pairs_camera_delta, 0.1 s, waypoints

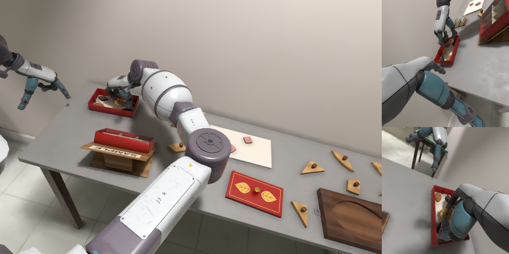R -319 -107 1077, -17 67 73, -83 -50 26, 18, tips 24 31 133, 25 85 135, 9 55 85. L -591 -124 997, -20 69 69, -82 27 -51, 106, tips 69 40 133, 33 -130 154, 8 -44 91. Base. Camera 802, 14 -68 -72

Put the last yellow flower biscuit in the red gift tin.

R: position x=-27 y=-10 z=+5 rotation rx=+0.4 ry=+0.1 rz=+0.0 grip=-2 thumb thumb_x=+0 thumb_y=+1 thumb_z=+0 index index_x=+0 index_y=-3 index_z=-1 middle middle_x=+0 middle_y=+0 middle_z=+0 | L: position x=+1 y=+0 z=+0 rotation rx=+0.0 ry=+0.1 rz=-0.1 grip=-1 index index_x=+0 index_y=+0 index_z=+0 middle middle_x=+0 middle_y=+0 middle_z=+0 | base forward=+0 left=+0 turn_left=+0.0
